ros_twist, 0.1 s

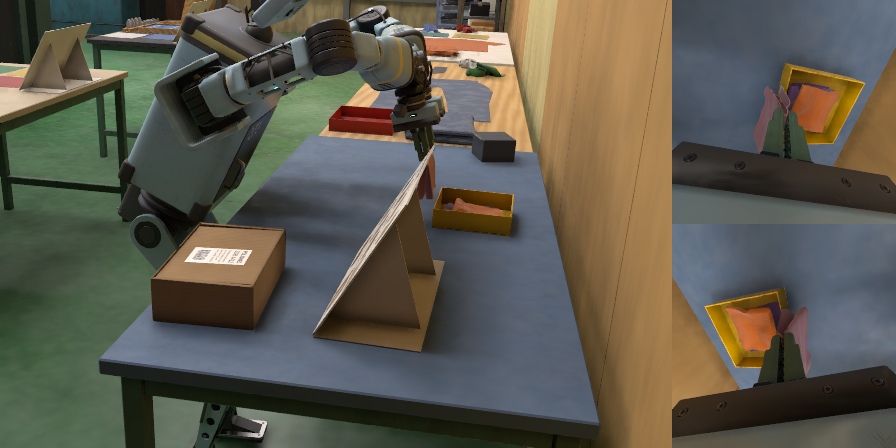R 546 -67 170, 28 -2 -96, -96 5 -28, 3. L 552 34 168, 27 -2 -96, 96 -5 27, 4. Base. Camera 646 -1947 662, -15 93 -34, 98 18 3

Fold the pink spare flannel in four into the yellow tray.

right_twist: {linear: {x: 0.021, y: 0.002, z: 0.009}, angular: {x: 0.00, y: 0.00, z: 0.00}}
right_gripper: {position: 0.000}
left_twist: {linear: {x: 0.020, y: -0.003, z: 0.000}, angular: {x: 0.00, y: 0.00, z: 0.00}}
left_gripper: {position: 0.004}
cmd_vel: {linear: {x: 0.000, y: 0.000}, angular: {z: 0.00}}
